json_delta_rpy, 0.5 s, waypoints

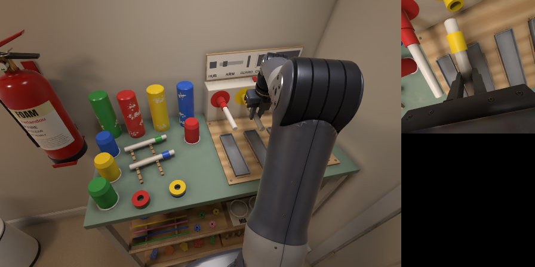R 556 -196 160, 17 -1 -98, -9 -100 -1, 20. Base. Head -12 44. Camera 21 135 637, 70 -15 -70, -21 -98 0

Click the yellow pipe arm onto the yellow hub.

{"arm": {"position": {"x": 15.5, "y": -28.0, "z": -23.9}, "rotation": {"roll": -0.7, "pitch": -0.4, "yaw": 5.6}, "grip": 0.00}}
